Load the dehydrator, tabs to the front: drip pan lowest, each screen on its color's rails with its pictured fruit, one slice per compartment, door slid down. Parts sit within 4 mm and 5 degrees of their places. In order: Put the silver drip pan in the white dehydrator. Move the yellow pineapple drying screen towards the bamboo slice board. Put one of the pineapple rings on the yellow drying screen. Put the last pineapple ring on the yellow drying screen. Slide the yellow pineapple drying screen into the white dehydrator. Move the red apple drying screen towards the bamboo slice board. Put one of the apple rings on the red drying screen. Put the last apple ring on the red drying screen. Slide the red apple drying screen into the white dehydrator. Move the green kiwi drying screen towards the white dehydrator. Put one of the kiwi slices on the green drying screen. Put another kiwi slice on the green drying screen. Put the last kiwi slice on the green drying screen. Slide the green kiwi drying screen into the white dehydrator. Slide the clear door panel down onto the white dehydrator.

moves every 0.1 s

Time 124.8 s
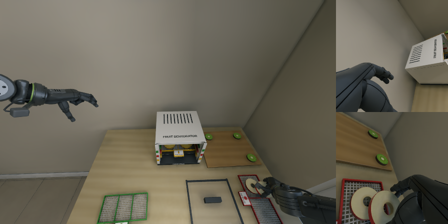C542 R616663293501600501567499575067t513500605i520584606m505576605r492534552l482533546e631559243 L423574334515598515433521429076t513506604i520416605m505416605r492467555l482467550e373552245

R491516442
R494524463
R497527479
R499521491t499504500r500501499l500501499
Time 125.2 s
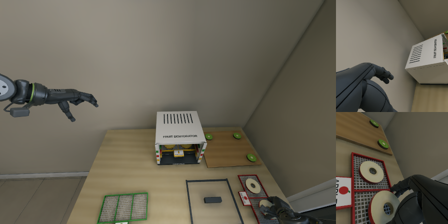C542 R613669279500600501568500573067t513500605i520584606m505576605r492534552l482533546e631562241 L423574334515598515433521429076t513506604i520416605m505416605r492467555l482467550e373552245

R499512496
hold
R500501499
hold
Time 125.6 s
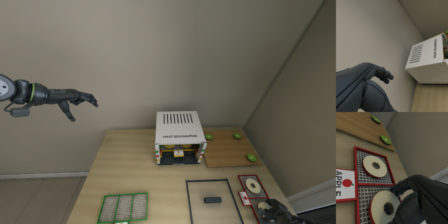C542 R613673277500600500568500573067t512500605i520584606m505576605r492535551l482534546e630565240 L423574334515598515433521429076t513506604i520416605m505416605r492467555l482467550e373552245

hold
R501502500
R501504500
R501506500
R500506500
